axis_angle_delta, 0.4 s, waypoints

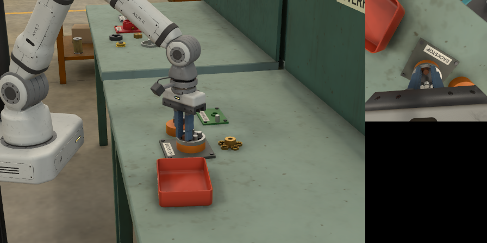R 557 -128 54, 0 0 -100, -84 54 -1, 21. Camera 815 -1568 680, -17 91 -37, 98 18 0

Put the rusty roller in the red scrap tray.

position: 0.0 0.0 0.1; rotation: -0.08 0.09 0.99 0.1; gripper: 0.0
